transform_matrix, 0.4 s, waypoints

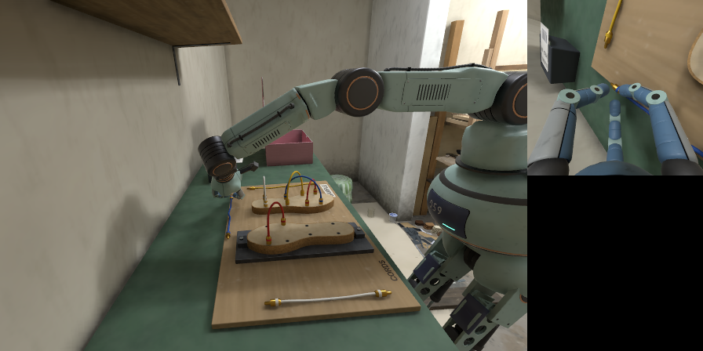R 670 -169 48, -3 -72 -70, 17 68 -71, 18, tips 0 -18 146, 13 8 146, -16 9 146. Base. Camera 593 605 393, -4 -93 -36, -100 6 -5
matrix: -0.985 0.171 -0.029 0.670 0.140 0.684 -0.716 -0.169 -0.102 -0.709 -0.698 0.048; gripper: 0.018; thumb: 0.000 -0.018 0.146; index: 0.013 0.008 0.146; middle: -0.016 0.009 0.146
base: 0.000 0.000 0.000

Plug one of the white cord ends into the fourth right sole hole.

matrix: -0.985 0.171 -0.030 0.670 0.140 0.685 -0.715 -0.168 -0.102 -0.709 -0.698 0.048; gripper: 0.038; thumb: 0.000 -0.026 0.146; index: 0.024 0.014 0.146; middle: -0.023 0.013 0.146
